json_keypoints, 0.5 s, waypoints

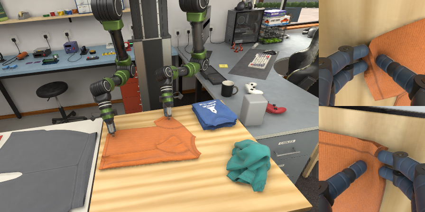R 381 -291 18, -2 -1 -100, -98 -20 2, 14, tips 0 -15 145, 12 16 147, -12 16 147. L 314 15 18, 0 0 -100, 100 -1 0, 9, tips 0 14 145, 12 -13 147, -12 -13 147. Base. Camera 1134 -121 632, -83 9 -55, 15 99 -7
{"right": {"points": [383.1, -290.5, 137.8, 397.5, -287.9, 17.5, 364.3, -294.6, 18.2], "thumb": [0.0, -15.1, 144.7], "index": [11.5, 15.8, 146.7], "middle": [-11.5, 15.9, 146.6]}, "left": {"points": [313.6, 14.8, 137.6, 328.7, 14.5, 17.6, 299.3, 14.7, 17.5], "thumb": [0.0, 13.7, 144.8], "index": [11.5, -12.8, 146.6], "middle": [-11.5, -12.6, 146.6]}, "base": [0.0, 0.0, 0.000]}

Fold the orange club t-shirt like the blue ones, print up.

{"right": {"points": [389.5, -289.0, 136.6, 397.1, -287.5, 16.4, 377.0, -291.6, 16.9], "thumb": [0.0, -6.7, 145.9], "index": [11.5, 5.9, 146.9], "middle": [-11.5, 6.3, 146.9]}, "left": {"points": [319.6, 14.5, 136.3, 329.8, 14.4, 16.3, 309.8, 14.5, 16.3], "thumb": [0.0, 5.4, 146.1], "index": [11.5, -3.7, 146.7], "middle": [-11.5, -3.0, 146.9]}, "base": [0.0, -0.1, 0.000]}
